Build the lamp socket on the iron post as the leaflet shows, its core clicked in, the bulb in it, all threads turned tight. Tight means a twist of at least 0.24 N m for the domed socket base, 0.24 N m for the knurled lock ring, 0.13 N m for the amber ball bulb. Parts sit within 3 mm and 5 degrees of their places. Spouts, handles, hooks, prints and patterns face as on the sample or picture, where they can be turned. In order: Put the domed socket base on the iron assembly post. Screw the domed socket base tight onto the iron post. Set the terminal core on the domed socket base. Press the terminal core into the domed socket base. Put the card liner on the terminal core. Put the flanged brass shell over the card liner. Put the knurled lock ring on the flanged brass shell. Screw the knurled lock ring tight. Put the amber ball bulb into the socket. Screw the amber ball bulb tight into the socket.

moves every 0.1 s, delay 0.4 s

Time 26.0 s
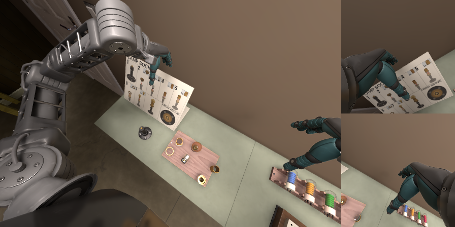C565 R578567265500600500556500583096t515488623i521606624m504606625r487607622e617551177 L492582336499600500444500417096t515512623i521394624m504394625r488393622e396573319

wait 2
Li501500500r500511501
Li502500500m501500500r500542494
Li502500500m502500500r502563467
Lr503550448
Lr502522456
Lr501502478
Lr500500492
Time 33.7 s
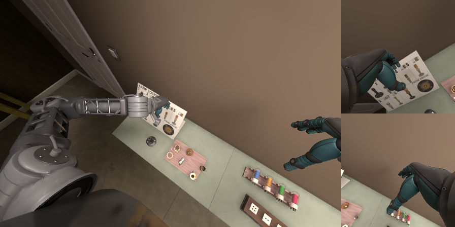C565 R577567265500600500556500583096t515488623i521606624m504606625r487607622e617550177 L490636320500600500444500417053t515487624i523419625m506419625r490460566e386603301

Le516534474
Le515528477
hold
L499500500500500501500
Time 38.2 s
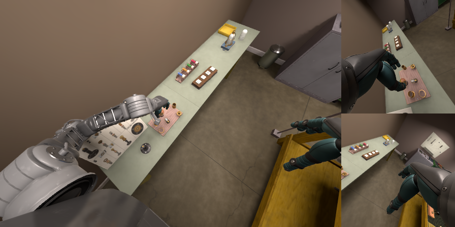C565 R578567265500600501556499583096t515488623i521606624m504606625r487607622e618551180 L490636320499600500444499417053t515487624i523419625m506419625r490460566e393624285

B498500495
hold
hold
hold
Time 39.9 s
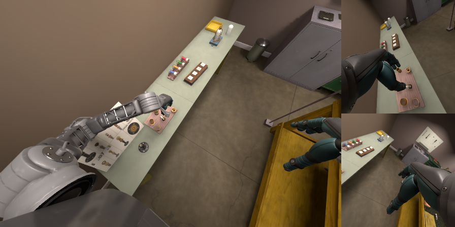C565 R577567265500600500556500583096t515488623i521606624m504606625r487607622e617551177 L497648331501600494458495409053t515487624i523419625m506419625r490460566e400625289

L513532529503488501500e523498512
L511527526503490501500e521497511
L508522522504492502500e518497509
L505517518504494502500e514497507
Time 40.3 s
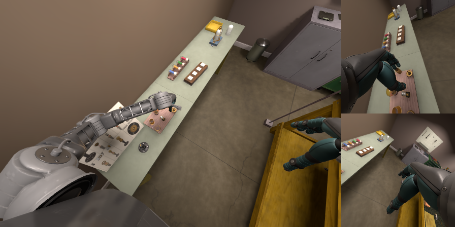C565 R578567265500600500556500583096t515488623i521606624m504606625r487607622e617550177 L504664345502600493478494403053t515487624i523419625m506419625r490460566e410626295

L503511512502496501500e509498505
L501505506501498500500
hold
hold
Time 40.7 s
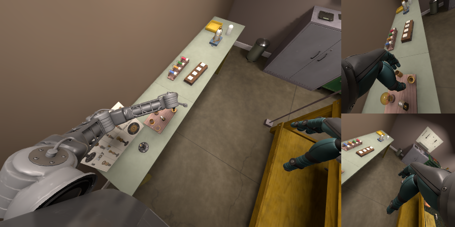C565 R578567265500600500556500583096t515488623i521606624m504606625r487607622e617551177 L508675355500600499492499400053t515487624i523419625m506419625r490460566e419625299

L500508499500498500500
L500517500500496500500
L500530499500493500500
L500537500500491500500
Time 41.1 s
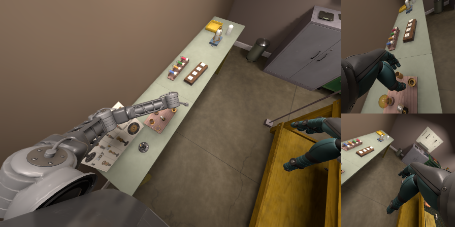C565 R578567265500600500556500583096t515488623i521606624m504606625r487607622e617550177 L509677358500600500494500400053t515487624i523419625m506419625r490460566e422625301

L500541499500491500500
L500539499500492500500
L500532499500495500500
L500521500e508502498
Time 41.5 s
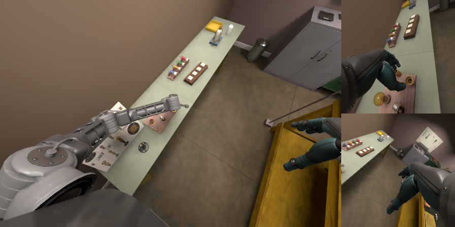C565 R577567265500600500556500583096t515488623i521606624m504606625r487607622e617550177 L509688358500600500504500400053t515487624i523419625m506419625r490460566e426628298

L500510500501499500500e503500501
hold
hold
hold
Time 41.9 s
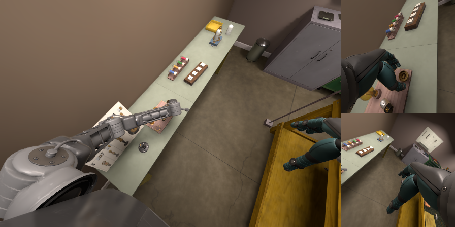C565 R578567265500600500556500583096t515488623i521606624m504606625r487607622e617550177 L509700358500600499511499401053t515487624i523419625m506419625r490460566e431631295

hold
hold
hold
L498505504
L497510507
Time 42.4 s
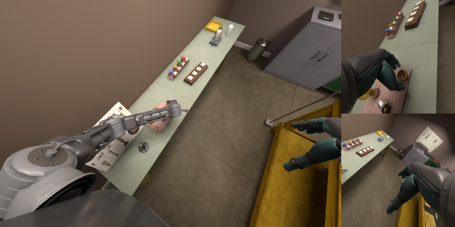C565 R578567265500600500556500583096t515488623i521606624m504606625r487607622e617550177 L509701358500600500512500401053t515487624i523419625m506419625r490460566e431630295

L498513506
L500513503
L500513500
L500510500
L500506500
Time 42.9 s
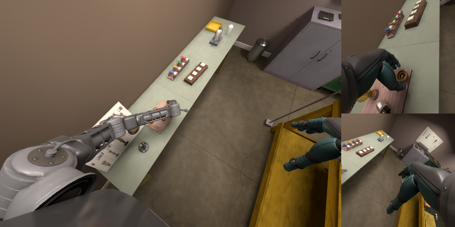C565 R577567265500600500556500583096t515488623i521606624m504606625r487607622e617550177 L508705360500600500512500401053t515487624i523419625m506419625r490460566e433631295

hold
hold
hold
Lt500494500i500505500m500505500
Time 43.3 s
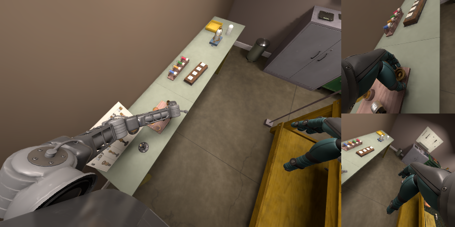C565 R577567265500600500556500583096t515488623i521606624m504606625r487607622e617550177 L508709360500600500512500401053t515487624i523419625m506419625r490460566e434631294

hold
Li500505500m500505500
Lt500496500i500505500m500505500
Lt500496500i500505500m500505500
Li500505500m500505500
Lt500496500i500505500m500505500
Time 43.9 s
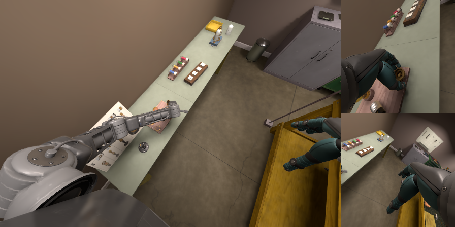C565 R577567265500600500556500583096t515488623i521606624m504606625r487607622e617550177 L508709360500600500512500401046t515483624i523423625m506422625r490460566e435631294

Lt500501500i500505500m501500500
Lt500493499i500503499m500502499r500500499
Lt501484497i499505499m500506498r500500497
Lt502480495i499506498m499508497
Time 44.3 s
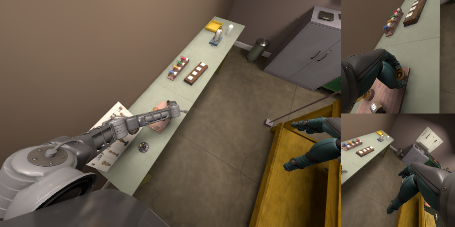C565 R578567265500600500556500583096t515488623i521606624m504606625r487607622e617550177 L508709360500600500512500401037t515480624i523428625m506428625r490460566e435631294

Li499508498r500500497
L500495500t501481495i499511497m500510497r500500497
L500486500
L497474499500498500500r500500497
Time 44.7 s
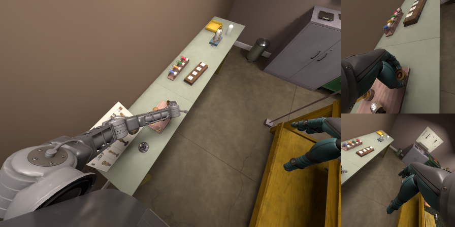C565 R578567265500600500556500583096t515488623i521606624m504606625r487607622e617550177 L508709360500600500512500401034t515478624i524430625m506429625r490460565e435631294

L492464498500494500500
L485458495499489500500t502480495m500511497r500499497
L477456492499484500500t502479495i498512498e480496503
L476460492500483501500r500499498e483496503
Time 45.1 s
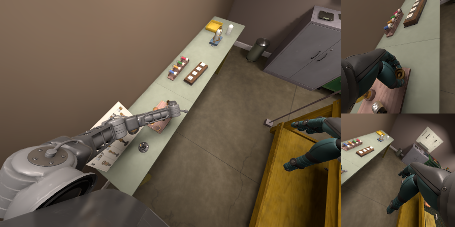C565 R578567265500600500556500583096t515488623i521606624m504606625r487607622e617550177 L508707360500600500512500401032t515477624i524430625m506429625r490459561e433631294

L480470494500486501500r500499498e489497501
L488482495499491500500
L495492498
hold
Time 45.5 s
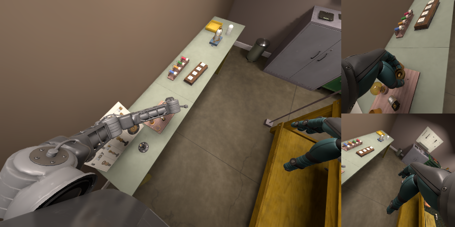C565 R578567265500600500556500583096t515488623i521606624m504606625r487607622e617550177 L501688357500600500529500404032t515477624i524430625m507430625r490459557e424629296

hold
hold
B498500500
L500500500 B490500500
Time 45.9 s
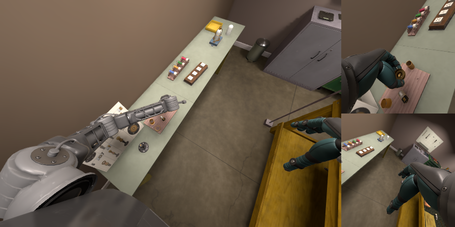C565 R577567265500600500556500583096t515488623i521606624m504606625r487607622e617551177 L496681356500600500540500408032t515478624i524430626m507430625r490458556e423629295

B478500500
B465499499
Lt503478494r500499500 B455499499
B446499499
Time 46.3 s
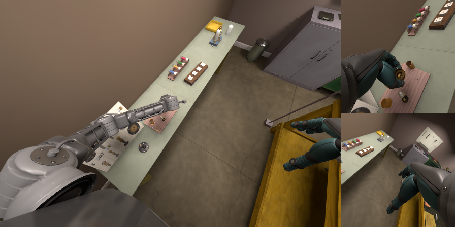C565 R578567265500600500556500583096t515488623i521606624m504606625r487607622e617551177 L496681356500600500539500408032t515478624i524430626m507430625r490458556e423629295

B439499499
B435499498
B433499498
B432498498
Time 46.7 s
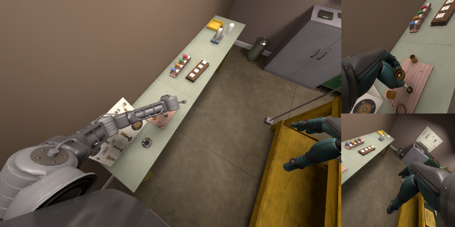C565 R578567265500600500556500583096t515488623i521606624m504606625r487607622e617551177 L497681356500600500539499408032t515478624i524430626m507430625r490457556e423629295

B434498498
B438498498
B444499499
B452499499
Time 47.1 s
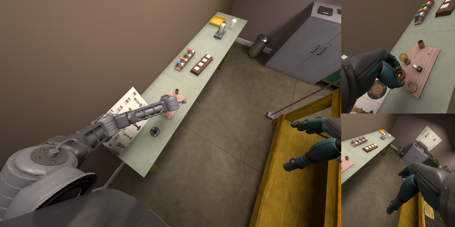C565 R577567265500600500556500583096t515488623i521606624m504606625r487607622e615550174 L496681356500600500539500408032t515478624i524430626m507430625r490457556e421629292

B462499499
B474499499
B486499500
hold
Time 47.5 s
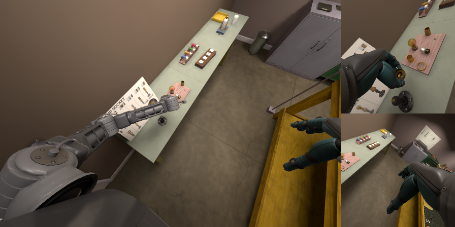C565 R577567265500600500556500583096t515488623i521606624m504606625r487607622e616550175 L496681356500600500539500408032t516478624i524430626m507430625r490457556e422629294

hold
hold
hold
hold
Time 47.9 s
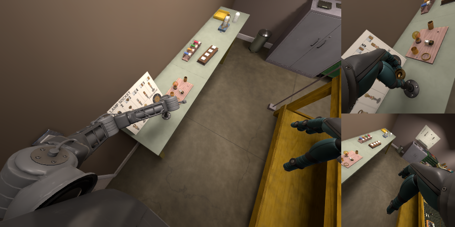C565 R577567265500600500556500583096t515488623i521606624m504606625r487607622e617550177 L496681356500600500539500408032t515478624i524430626m507430625r490457556e423629296

hold
L493493498500496500500
L486487496500493500500
L484491497500492500500
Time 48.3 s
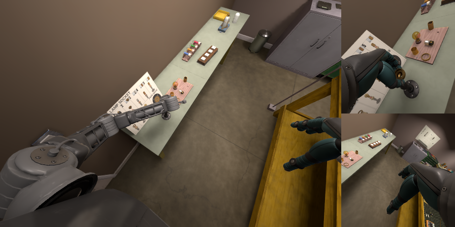C565 R578567265500600500556500583096t515488623i521606624m504606625r487607622e617551177 L496681356500600500539500408032t516478624i524430626m507430625r490457556e423629295

L487500498500494500500
L493503498500496500500
hold
hold
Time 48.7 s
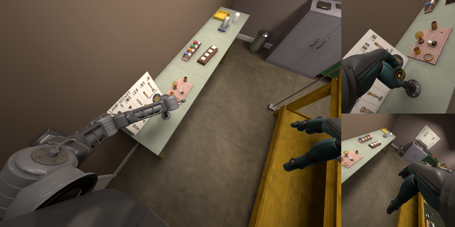C565 R578567265500600500556500583096t515488623i521606624m504606625r487607622e617550177 L494679355500600500544500410032t516478624i524430626m507430625r490457556e421629295

hold
hold
hold
hold
